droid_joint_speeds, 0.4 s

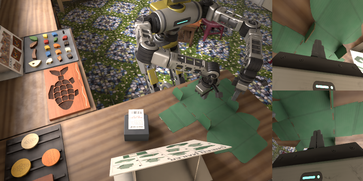R joints 102 29 -107 86 108 -72 49, 497 -96 113, -1 17 -98, 6 -98 -17, 0. L joints 90 16 -92 65 -88 75 -103, 572 47 98, 13 -18 -98, 46 -86 22, 0. Torso joints 283. Base. Camera 853 -690 867, -57 30 -77, 46 89 0

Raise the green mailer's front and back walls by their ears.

[0.23, -0.15, -0.08, 0.86, -0.31, 0.14, 1.02, 0.95, 0.06, -0.12, -0.07, -0.17, 0.00, 0.20, 1.06, 1.00, -0.003, 0.000, 0.000, 0.000]
